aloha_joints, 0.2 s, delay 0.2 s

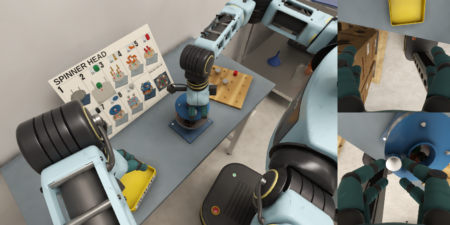R joints 98 10 -92 101 102 -90 152, 352 41 162, -8 -4 -100, 48 -88 0, 22, tips 18 -19 131, 19 19 132, -19 18 131, -19 -18 131. L joints 15 112 8 113 -61 102 -65, 351 390 316, 0 0 -100, 0 -100 0, 112, tips 19 66 131, 19 -66 131, -19 -66 131, -19 66 131. Torso joints 664. Base. Camera 184 406 739, 36 -44 -82, -82 -57 -5
[0.255, 1.958, 0.138, 1.971, -1.056, 1.773, -1.141, 1.00, 0.019, 0.066, 0.131, 0.019, -0.066, 0.131, -0.019, -0.066, 0.131, -0.019, 0.066, 0.131, 1.718, 0.178, -1.612, 1.765, 1.785, -1.566, 2.649, 0.20, 0.018, -0.019, 0.131, 0.019, 0.019, 0.132, -0.019, 0.018, 0.131, -0.019, -0.018, 0.131, 0.664, 0.000, 0.000, 0.000]

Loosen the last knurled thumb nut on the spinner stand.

[0.249, 1.962, 0.142, 1.967, -1.054, 1.773, -1.143, 1.00, 0.019, 0.066, 0.131, 0.019, -0.066, 0.131, -0.019, -0.066, 0.131, -0.019, 0.066, 0.131, 1.699, 0.176, -1.592, 1.763, 1.702, -1.629, 1.676, 0.01, 0.019, 0.021, 0.104, 0.019, -0.034, 0.083, -0.019, -0.032, 0.090, -0.019, 0.032, 0.090, 0.663, 0.000, 0.000, 0.000]
